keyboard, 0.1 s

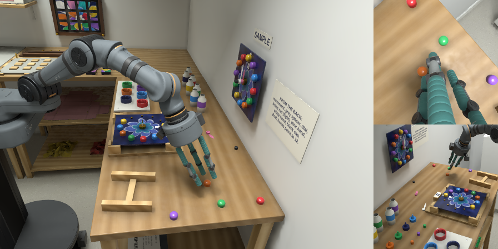R 87 534 579, 44 88 -15, 16 -24 -96, 42. Camera 591, 3 52 85, 100 -6 0

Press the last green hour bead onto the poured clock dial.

> d13 f2 s14 l1
